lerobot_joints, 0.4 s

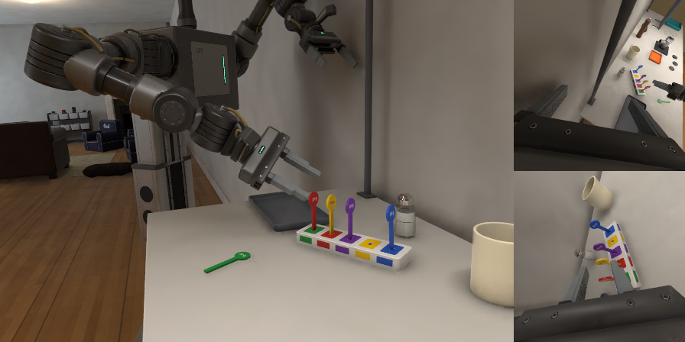R joints 85 74 -112 104 -5 -15 -41, 616 -450 126, 82 23 -53, -21 -74 -64, 41. L joints 144 2 -131 115 -27 -14 -6, 566 -26 359, 66 -38 -65, -48 -87 2, 110. Torso joints 771. Camera 849 -1117 315, -44 87 -22, 90 44 -5
{"right_j1.pos": 84.7, "right_j2.pos": 74.3, "right_j3.pos": -111.9, "right_j4.pos": 104.0, "right_j5.pos": -5.4, "right_j6.pos": -14.8, "right_j7.pos": -40.7, "right_grip.pos": 37, "left_j1.pos": 143.6, "left_j2.pos": 1.5, "left_j3.pos": -131.3, "left_j4.pos": 115.0, "left_j5.pos": -27.0, "left_j6.pos": -14.0, "left_j7.pos": -6.1, "left_grip.pos": 100, "t1.pos": 770.6}

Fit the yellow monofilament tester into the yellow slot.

{"right_j1.pos": 83.6, "right_j2.pos": 72.4, "right_j3.pos": -111.9, "right_j4.pos": 101.6, "right_j5.pos": -4.3, "right_j6.pos": -13.7, "right_j7.pos": -40.8, "right_grip.pos": 37, "left_j1.pos": 143.5, "left_j2.pos": 1.5, "left_j3.pos": -131.4, "left_j4.pos": 114.8, "left_j5.pos": -26.9, "left_j6.pos": -13.9, "left_j7.pos": -6.2, "left_grip.pos": 100, "t1.pos": 770.6}
